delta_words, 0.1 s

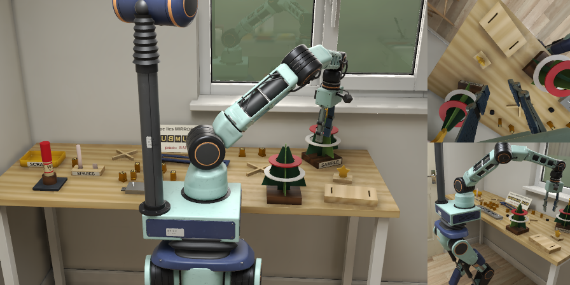R 401 663 1758, -5 100 7, -62 3 -79, 52. Base. Camera 1658, 0 37 93, 100 1 0

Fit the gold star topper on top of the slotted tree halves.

R right 40 down 21 away 9 tipnear 1 ccw 9 tipright 2 close 31 B500500500
